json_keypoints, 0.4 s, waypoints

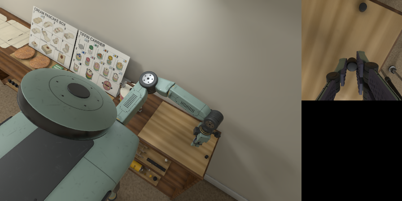R 539 -380 120, 1 -1 -100, -93 -38 0, 15. Base. Camera -34 -275 1037, 57 21 -79, 52 -84 15
{"arm": {"points": [538.2, -379.5, 239.7, 555.4, -373.7, 119.7, 522.5, -387.1, 119.6]}, "base": [0.0, 0.0, 0.000]}

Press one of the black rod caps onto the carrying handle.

{"arm": {"points": [560.0, -224.5, 294.8, 573.7, -221.2, 174.7, 546.0, -228.6, 174.8]}}
